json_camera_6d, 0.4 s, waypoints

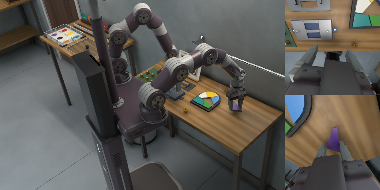R 517 66 1778, 13 79 60, 96 -24 11, 45. L 182 -58 1867, 12 79 60, 48 49 -73, 94. Base. Camera 1226, -13 -79 -60
{"right": {"position": [0.517, 0.066, 1.778], "rotation": [-0.234, -0.562, 0.793, 0.964, -0.243, 0.113], "gripper": 0.045}, "left": {"position": [0.182, -0.058, 1.867], "rotation": [0.869, -0.378, 0.319, 0.480, 0.485, -0.731], "gripper": 0.094}, "base": [0.000, 0.000, 0.000]}

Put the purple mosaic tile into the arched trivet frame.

{"right": {"position": [0.485, 0.035, 1.784], "rotation": [0.382, -0.594, 0.708, 0.915, 0.137, -0.379], "gripper": 0.035}, "left": {"position": [0.181, -0.058, 1.867], "rotation": [0.869, -0.379, 0.319, 0.480, 0.485, -0.731], "gripper": 0.094}, "base": [0.000, 0.000, 0.000]}
